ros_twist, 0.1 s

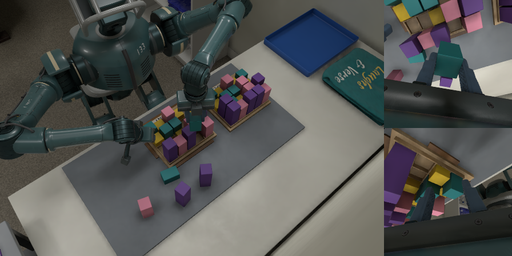R 343 -62 117, -27 35 -89, -59 -80 -13, 48. L 425 91 221, 1 0 -100, 46 89 0, 37. Base. Camera 900 -227 1075, -45 29 -85, 53 85 1

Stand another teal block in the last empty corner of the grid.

right_twist: {linear: {x: 0.083, y: -0.026, z: -0.026}, angular: {x: 0.16, y: 0.13, z: -0.74}}
right_gripper: {position: 0.048}
left_twist: {linear: {x: -0.148, y: 0.049, z: 0.003}, angular: {x: 0.00, y: 0.03, z: -0.69}}
left_gripper: {position: 0.000}
cmd_vel: {linear: {x: 0.000, y: 0.000}, angular: {z: 0.00}}
